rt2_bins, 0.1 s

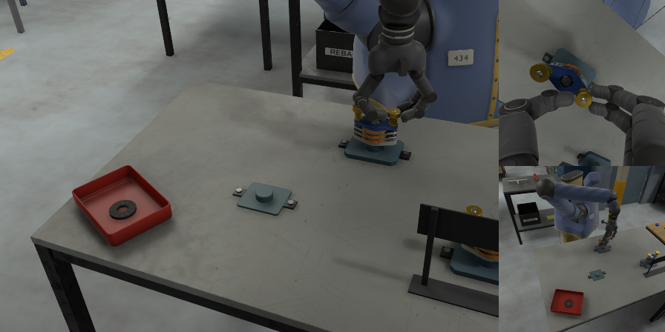R 488 -382 95, 0 1 -100, 10 99 1, 23, tips 0 -23 158, 15 22 160, -15 22 159. Base. Camera 1473 -818 773, -80 10 -59, 19 98 -8

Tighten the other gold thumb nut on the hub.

0 128 128 128 128 128 128 207 128 128 128 128 128 128 128 128 128 128 128 128
